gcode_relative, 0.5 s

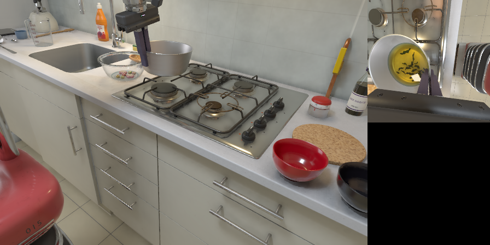R 88 584 143, 1 17 -99, -9 -98 -17, 4. Camera 674 4 408, -50 69 -52, 80 60 3

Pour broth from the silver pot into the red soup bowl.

G91 G1 X3.6 Y-1.3 Z1.3 A0.4 B0.0 C0.0 S0.0
